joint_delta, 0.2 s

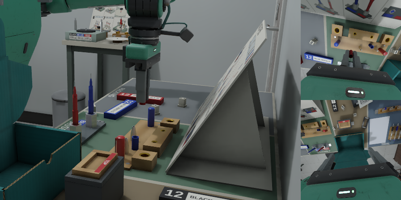R joints 151 70 -124 112 -63 106 -140, 442 -409 1140, 0 0 -100, 0 -100 0, 110. L joints 97 9 -96 94 96 -85 82, 524 -74 918, 0 0 -100, -4 -100 0, 13. Torso joints 551. Camera 737 -879 1156, -22 93 -28, 97 25 4

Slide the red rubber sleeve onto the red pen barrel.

L529483531519531471538499
